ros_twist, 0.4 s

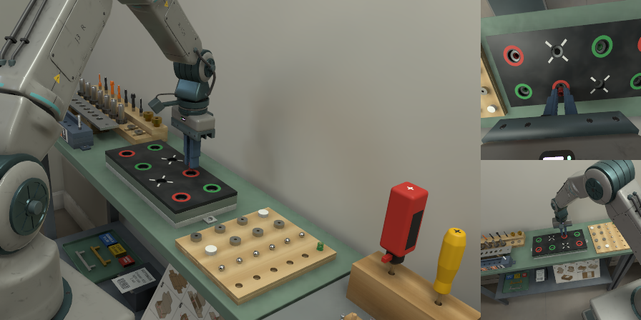R 589 186 75, 0 0 -100, 23 97 0, 11. Base. Camera -146 -526 552, 72 56 -42, 64 -77 6

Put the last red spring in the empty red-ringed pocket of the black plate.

twist: {linear: {x: 0.000, y: 0.001, z: -0.031}, angular: {x: 0.00, y: 0.00, z: 0.00}}
gripper: {position: 0.007}
cmd_vel: {linear: {x: 0.000, y: 0.000}, angular: {z: 0.000}}
